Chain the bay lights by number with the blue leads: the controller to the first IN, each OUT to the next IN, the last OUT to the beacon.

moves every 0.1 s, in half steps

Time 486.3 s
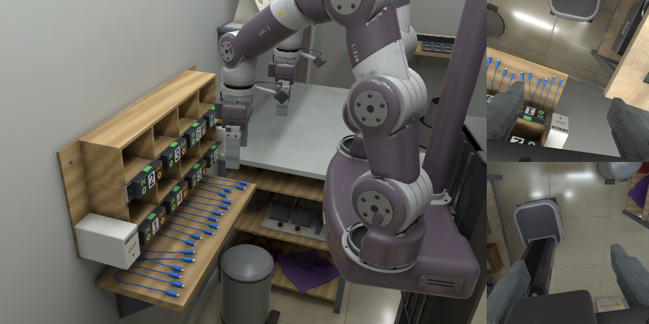C529 R529612533499600501515500599094e575518497 L498613461500600500484500401094e543522420

R502498498 L502498498
B497496505
B489487518
B481477531
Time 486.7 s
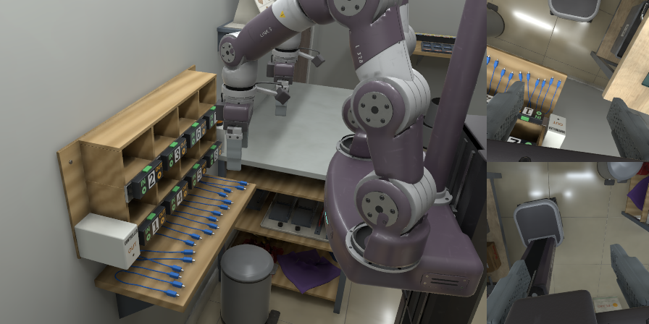C529 R528612533500600501512499599094e576518498 L500613460500600500487500401094e546522421

B479474534
L513496509 B484481525
hold
R487500491
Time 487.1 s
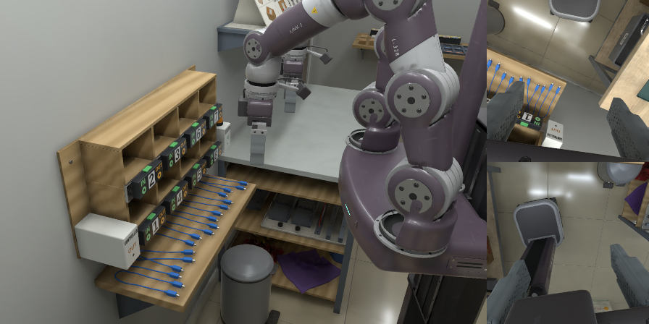C529 R533612539498600500506500600094e580518504 L510612464499600499493499400094e556522425

hold
hold
hold
hold
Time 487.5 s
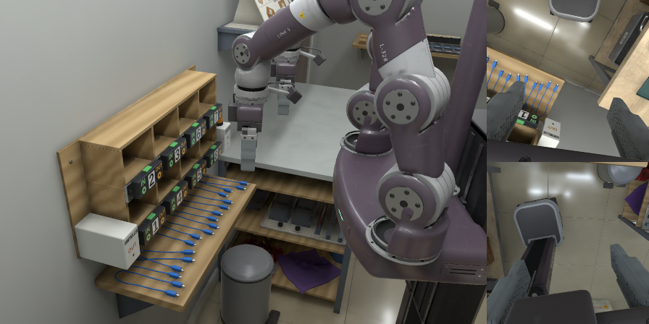C529 R529612535500600501506499600094e579518504 L505613460500600500493500400094e555522424

hold
hold
hold
hold
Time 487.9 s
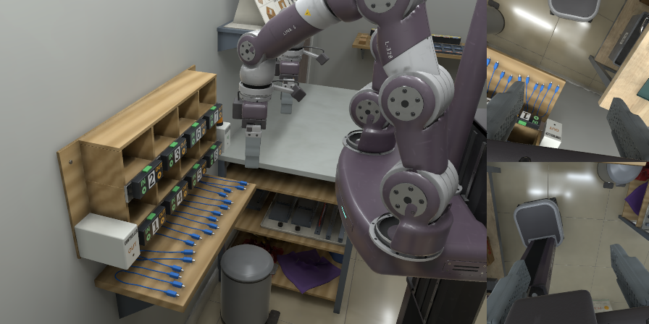C529 R531612537499600500506500600094e580518504 L507613462500600500493500400094e555522425

R484498482500500500460 L493512493504500504460
R471500471500500500460 L492524497509500511460
R449514450500500500460 L488544499514500520460
R427532430500500500482 L480562498519498526500
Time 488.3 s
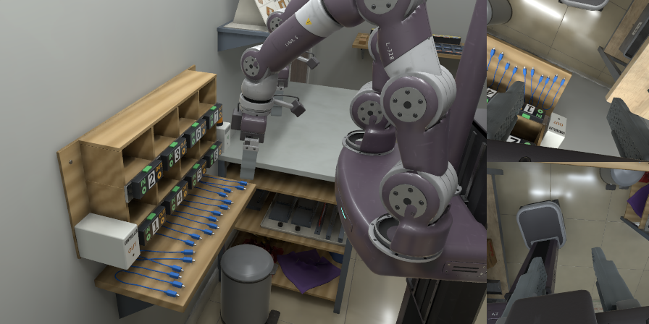C529 R522614529500600501506499600046e576518505 L504620461490599507493506400094e555522424

R410562416 L474574495523492533500
R407582414 L473574493525486533500
R427576430 L479556494524482525460
R451556449 L485538494518480516475
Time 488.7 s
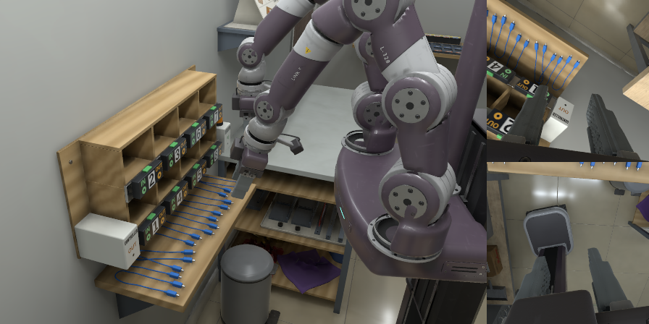C529 R504630513501600501506499600046e556523506 L498634461469593521501522402032e552524425

R464544460e470510495 L492528495517480512500e488518503
R468540464e445520490 L496526498517480510500e500530496
R464544462 L494528497517480510500
R453554455 L486538497523476509500
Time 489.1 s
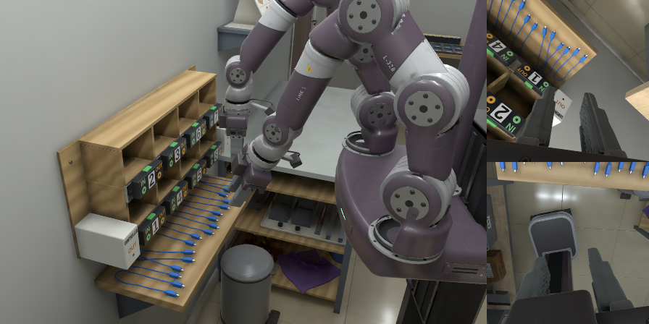C529 R498638506500600500506500600046e544529504 L497640460460588526511533406031e550529426

R441566447 L484548496533472508500
R436572441 L484550498540472506500
R425584430500502502500 L482556498554470502500
R414598418500504502500 L480564500571468496500
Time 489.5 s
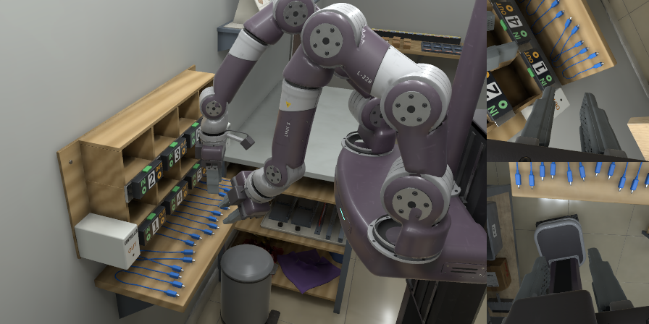C529 R481656491501600501507499600046e527542497 L492653460449574545531564429031e537539428

R409608414500508502500e445564470 L482570500575468494500e433628473
R412612416500512504500 L480570498571466498500
R435612435500512502500 L483570492564466501500
R458610457498514502500 L481570490558466502500
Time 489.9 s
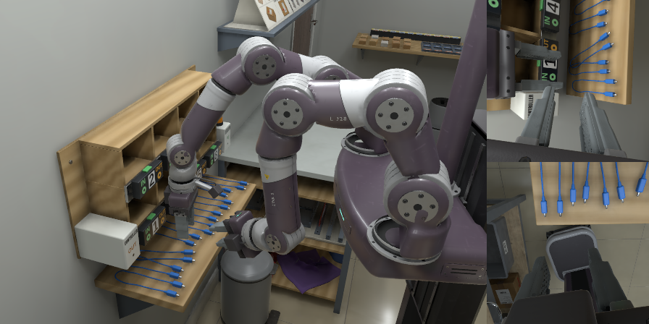C529 R465680476501600501515499599046e510567486 L487668459437547562544587477031e523568424

R480608482498514502500 L479570492556466502500
R494610495500514502500 L479570494558470504500
R502606500500514502500 L479570492558474504500
R504600500500514502500 L483566490554478504500
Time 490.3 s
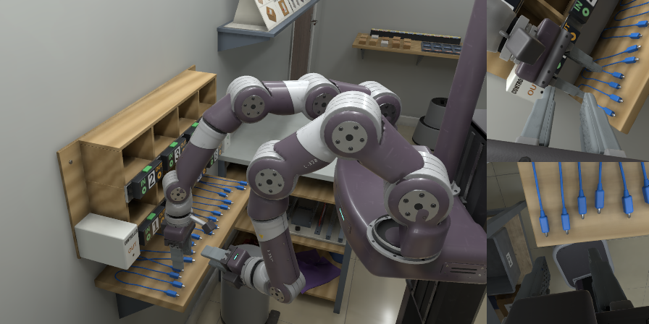C529 R463703474501600501526499597046e505589484 L482683458424520562542588524031e517600424

R504576500500512502500 L487550491542484502500
R504550502 L495532493528492501500
R502522502 L498516498514496501500
R502506502500502502500
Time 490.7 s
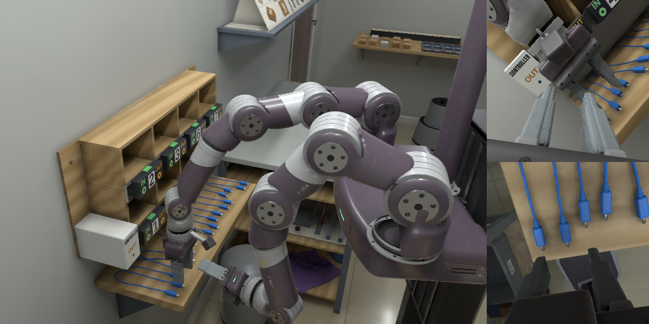C529 R463712474501600501530499596046e505600484 L480689456420507560539582542031e519616424

L502500500500500500500
hold
hold
hold
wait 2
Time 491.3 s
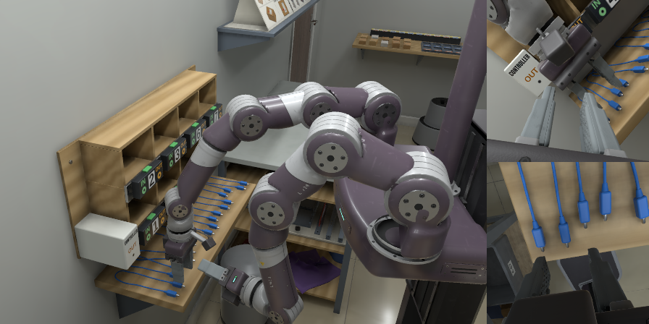C529 R464712474500600501530499595046e505600484 L480689456420508560539582542031e519616424

R504496500 L504498502
hold
hold
hold
R502498500498500500474
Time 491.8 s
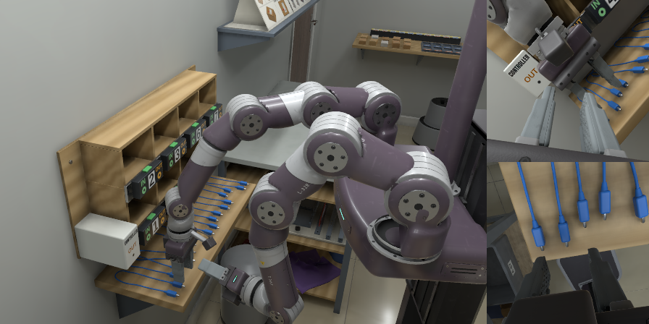C529 R464712474500600500530499595046e505600484 L481689457420508560539582542031e519616424

R502502498
R502522498500502502500
R500544498
R500554498
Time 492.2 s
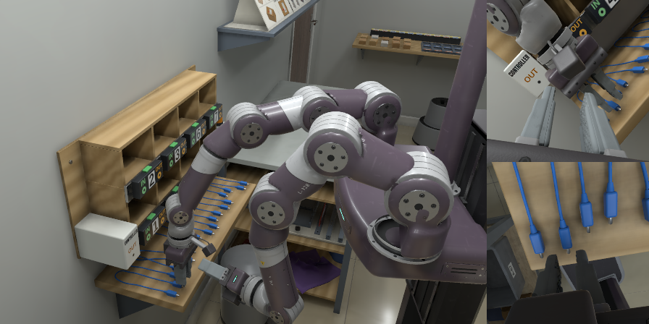C529 R463719474500600500531500595020e505605484 L481689457420508560539582542031e519616424

R502552500
R502538500
R502518500
R502506500 L500494500
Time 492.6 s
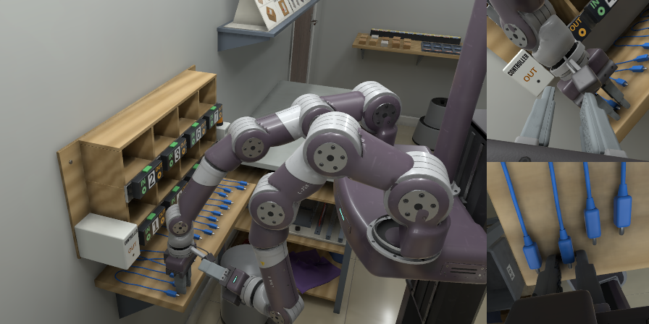C529 R463725474501600499531501595020e506614484 L481689457420508560540582541031e519617424

hold
hold
R504504502502500502480
hold
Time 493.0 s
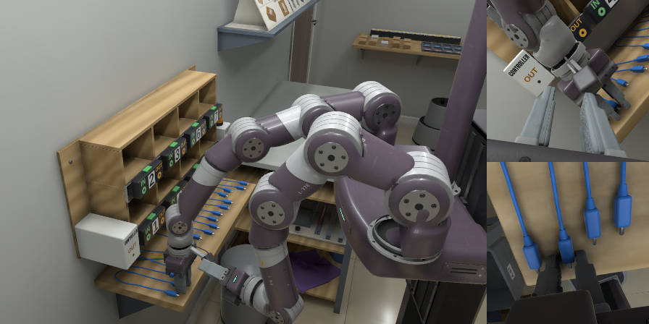C529 R463725474501600499531501595012e506614485 L481689456420508560540582541031e519616424

hold
R502504500
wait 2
R502494500
R502480500502498502500
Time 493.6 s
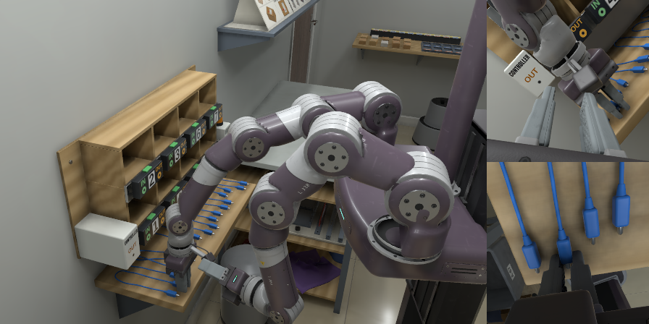C529 R463725474500600499531500595012e506614485 L481689456420508560539582541031e519616424

R504458500502486502500
R506440503500470502500
R507440507499446508500
R505450509500424518500
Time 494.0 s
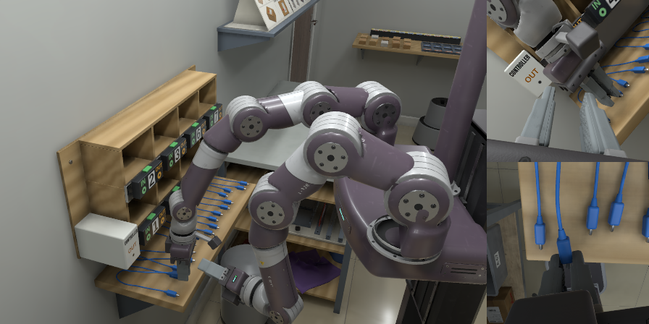C529 R464714475495600499501501600012e505601484 L480689456420508560539582542031e519616424

R501462510503410532500
R497470510505406547500
R497472508508406557500
R497470506511408564500
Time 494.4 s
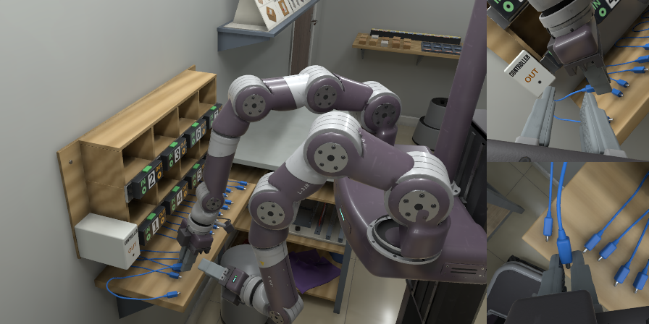C529 R463707476463592490439484578012e506589486 L481689457420508560539582542031e519616424

R498468504513412568500 L501500506500498500500
R500466502513414568500 L501504512
R502468500516416560500 L500508522
R504472500521420550500 L497510530
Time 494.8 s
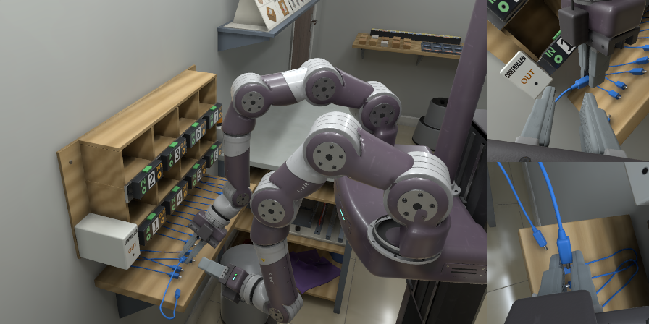C529 R464701477438572468421444527012e507590495 L480690460420508559539582542031e520617427

R504480498525422545500 L496510536
R504486496528424541500 L498512536
R505490494528428541500 L498512534
R505494494524434541500 L497510530
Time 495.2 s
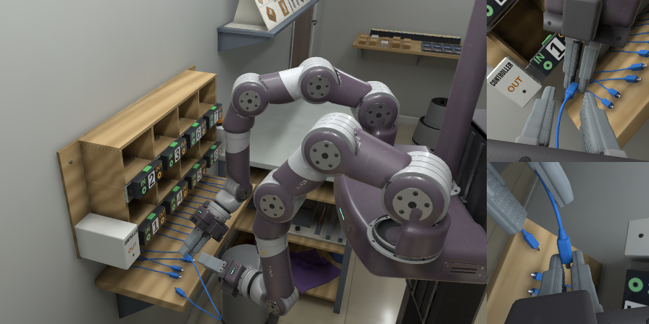C529 R464698476441561448443422474012e507594506 L479693468420508559539582542031e522620434

R503498494519450532500 L498508522
R502496496512470521500 L500504514
R502498498505486511500 L501500506
hold
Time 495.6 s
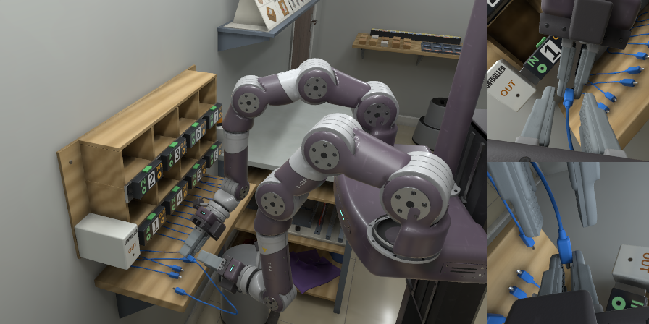C529 R465698476444558440461418458012e507597510 L478694471420508559539582542031e523621437

hold
hold
hold
hold
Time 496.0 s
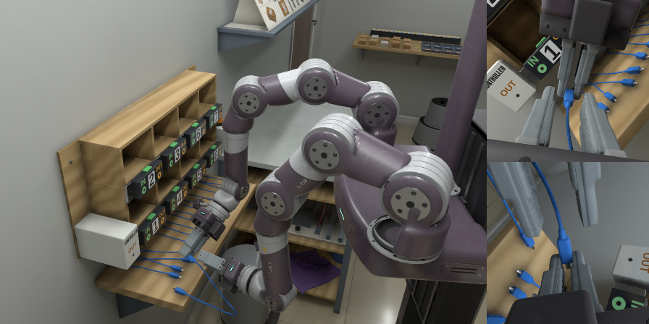C529 R464698476444558441460418458012e507597510 L478694471420508559539582542031e523621437

L502498496
R502498496
hold
hold
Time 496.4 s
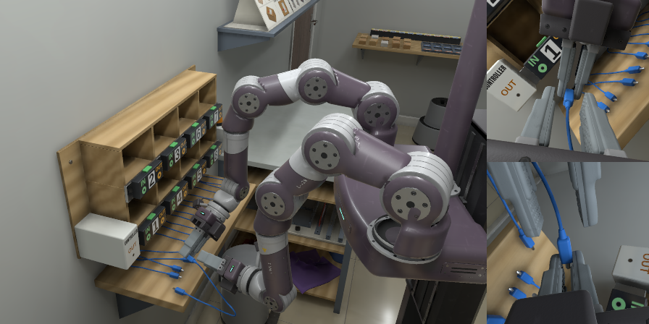C529 R464698475444558441460418458012e507597510 L478694470420508559539582542031e523621437

hold
L490506501
L477514504
R500498500 L472518503
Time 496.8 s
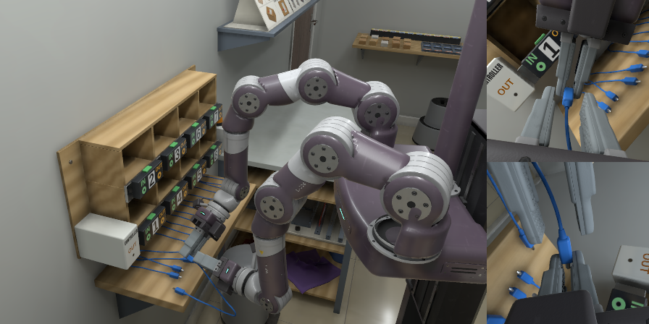C529 R465698476444558441460418458012e507597510 L475696471420508559539582542031e523623436

L472516503500502498500
L484508502
L496502500500500500500
hold
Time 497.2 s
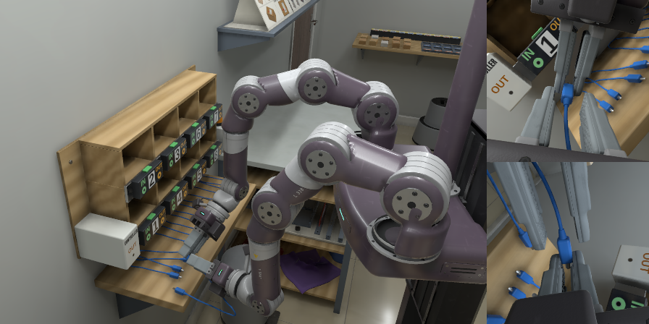C529 R464698476444558441460418458012e507597510 L472698471420508560540582542031e522625435

hold
L496498504500500500492
R502498498 L487498509
L489498509
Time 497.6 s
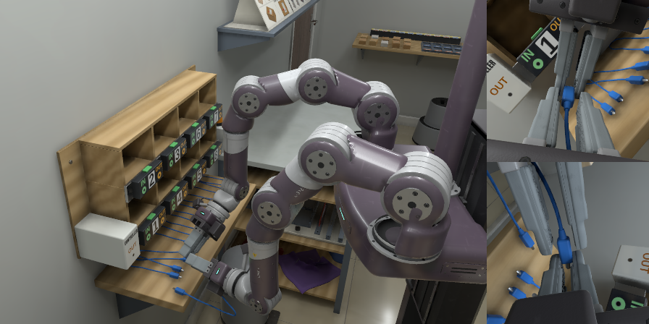C529 R464698476444558441460418458012e507597510 L470698472420508560540582542023e521625435

L495498506
hold
hold
L502498498500500500478
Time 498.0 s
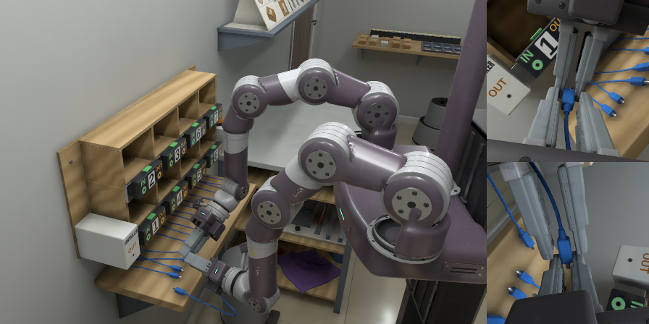C529 R464698476444558441460418458012e507597510 L470698473420508560540582542023e521625436

hold
hold
hold
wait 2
R502498498500500500516
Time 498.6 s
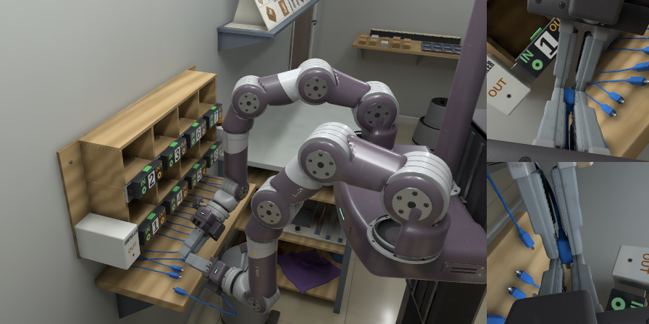C529 R464698476444558441461418458012e507597510 L469698473420508560540582542012e521625436

hold
hold
R502498500
R501494506
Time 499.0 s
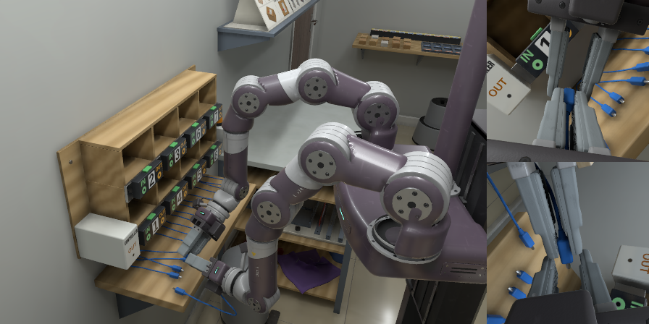C529 R464698476444558441460418458028e507597510 L469698473420508560540582542012e521625436

R500488518502502502500
R501486530504510500500 L499498492502500498500
R504486541505524494500 L494500477507500493500
R503490545502546484500 L483504454516500486500
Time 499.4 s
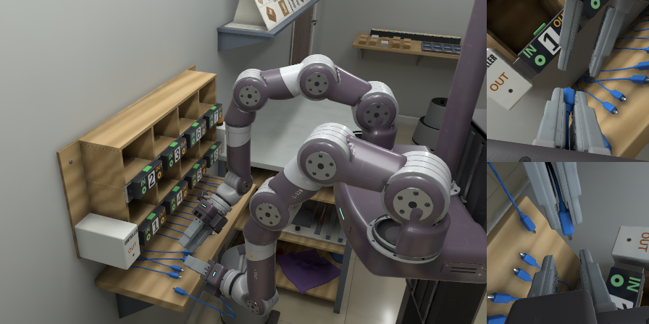C529 R464696483439560449453420462028e508593512 L468699470421509560543579545012e520625434

R505496545497572472500 L470506426525502476500
R507504533489592469500e493470433 L460508405531504469500
R506508519484604476500 L457510397534504465500
R504512500479606488500 L457510397534504465500
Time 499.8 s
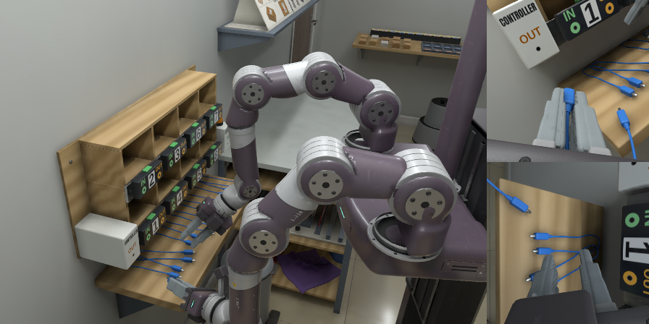C529 R465697489430570488429431512028e507587500 L460701450425512565559555559012e514625415

R504516480474606501500 L458510401532502467500
R504518466468606513500 L467506418527502473500
R504520458465604522500 L478504443518502480500
R507520454459600524500 L489502471509500489500
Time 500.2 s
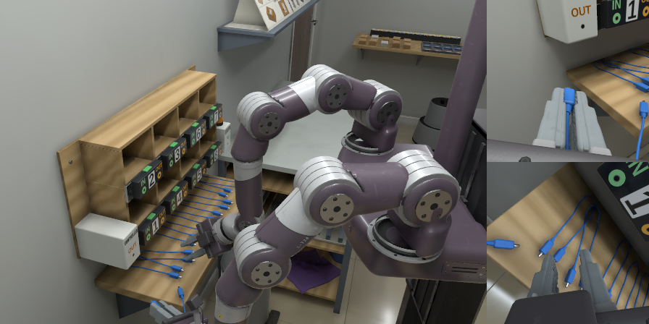C529 R465701482428565525468437571028e512594473 L453703434428513568568532566012e512628398

R511524453450596517500 L497498490
R511528451442594512514
R512528449438594511500 L502498504500500500500
R512528447440594512500
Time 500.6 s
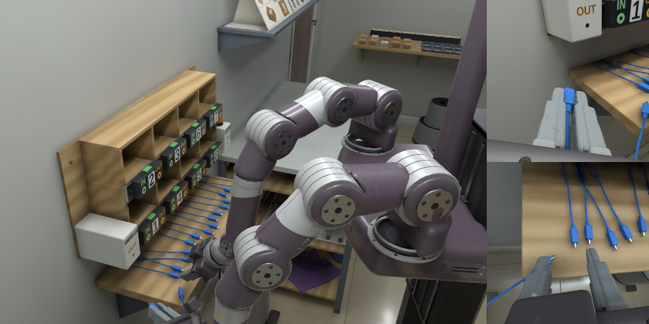C529 R467707470446574540533475591042e517599460 L453703434428514568568531566012e512628397

R512526449448594513500
R511522457463582510500
R509514471477558508500
R507506487487532505500
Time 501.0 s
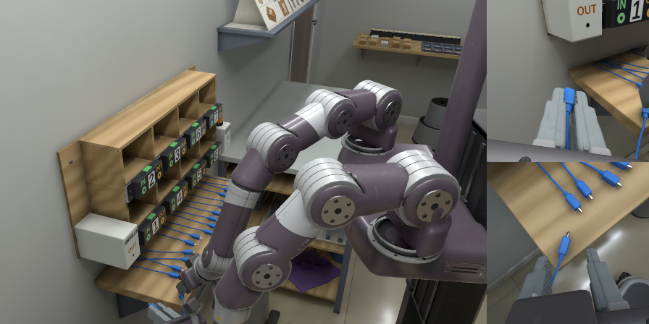C529 R468711462463581545576499565042e519604456 L453703434428514568568531566012e512628397

R506502497494512501500
hold
R502498502500500500500
hold
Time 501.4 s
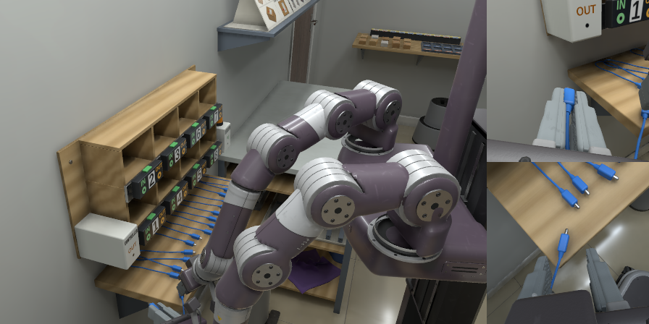C529 R469712462464582545578500563042e519605456 L453703434428514568568531566012e512628397

hold
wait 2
R503498506 L501496506
hold
hold
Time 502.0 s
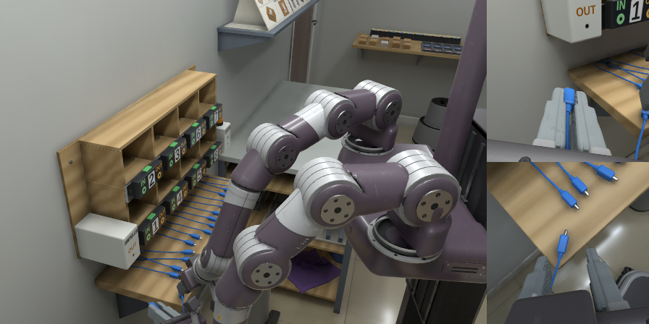C529 R469712462464582545578500563042e518605456 L452703434428513568568531566012e512628397

R502498502
hold
R500502504500502500486
R491520511500508500500
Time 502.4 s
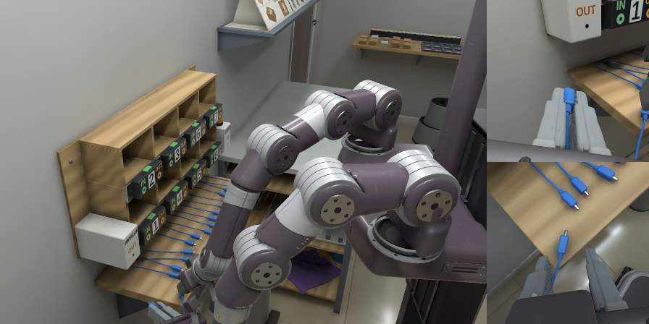C529 R468713462465582545579499562028e518605457 L453703434428513568568531566012e512628397

R480540518500514502500
R474552521500518502500
R474550521498518502500
R484532516
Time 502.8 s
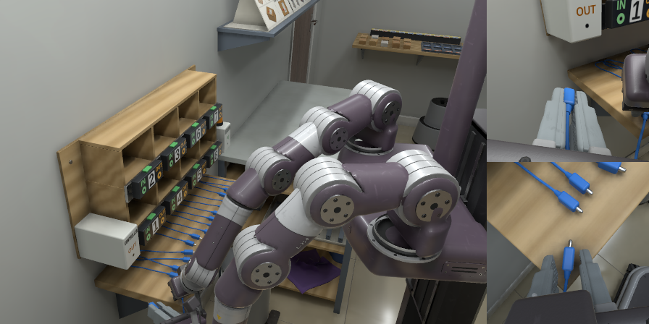C529 R462723466470582549586500551028e518622461 L452703434428514568568531566012e512628397

R495514510
R502504504500500502500
hold
hold
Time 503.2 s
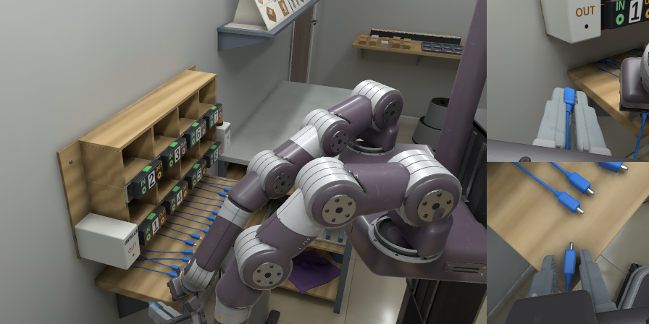C529 R462723467470582549586501551028e519625463 L453702434428513568568531566012e512628397

R502504504500500498472
hold
hold
hold
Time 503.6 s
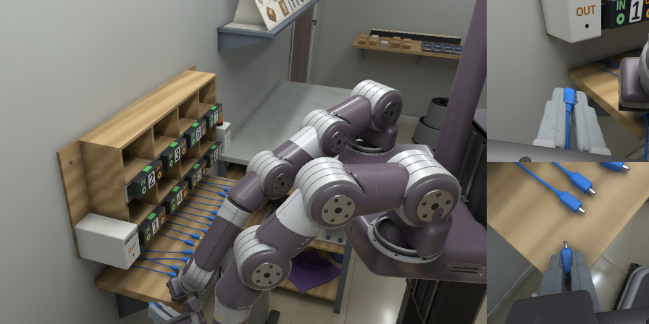C529 R462723466470582549586501551012e519625463 L453703434428513568568531566012e512628397

hold
hold
hold
hold
R506496505499498506500
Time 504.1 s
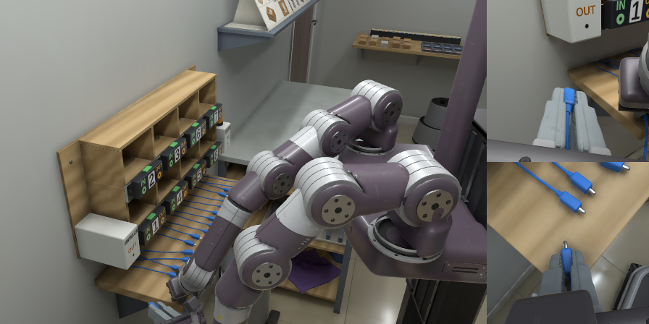C529 R462723466470582549586501551012e519625463 L453703434428513568568531566012e512628397

R506486505499494512500
R503468506498484516500
R501454512502472518500
R495446526513456513500
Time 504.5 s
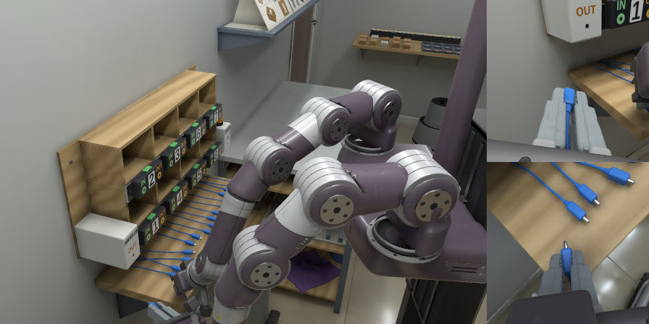C529 R462718468455578544578510561012e517613461 L452703434428513568568531566012e512628397

R486442539525446509500 L504496502
R477428548527452511500 L501494510498496502500
R472412551522466518500 L498490520496492504500
R473406549507478527500 L496482536489484507500
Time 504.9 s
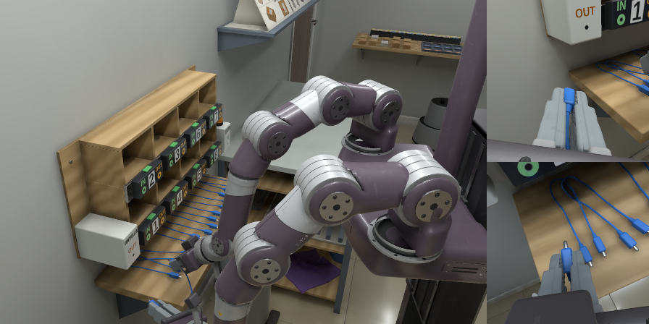C529 R457703477435566538553503585012e515600466 L452702436426513566566533568012e512627400

R475410544491484527500 L495476548485478508500
R481430530472484519500 L496472556483474510500
R486456515457480509500 L496472558483472512500
R496482500448476498500 L494472556483470512500
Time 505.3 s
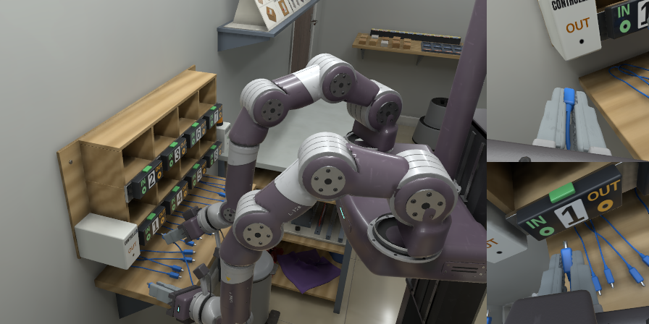C529 R453689483423560522542522588012e514586478 L451697445416515552553543573012e511620417

R501496490445474492500 L494470556483470512500
R501500486447474492500 L494470554483472512500
R501498486449476492500 L497472550483474510500
R503498488460482494500 L498478536487480507500
